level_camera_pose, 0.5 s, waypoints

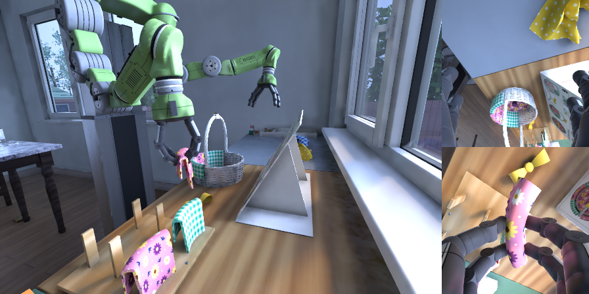R -103 139 477, 7 100 2, 96 -7 26, 15, tips 19 -15 145, 18 16 146, -18 16 146, -18 -14 145. L 218 47 1077, -17 97 -20, 75 0 -66, 126, tips 18 74 147, 18 -74 147, -18 -74 147, -18 74 147. Base. Camera 328, -1 24 97, 100 4 0
R474535369507600502596493526015t500500500i500500500m500500500r500500500 L555512519483597480575500434126t500500500i500500500m500500500r500500500 B500500500

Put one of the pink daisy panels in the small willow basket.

R491534387505600506566492575000t499530483i500457472m500457472r500542471
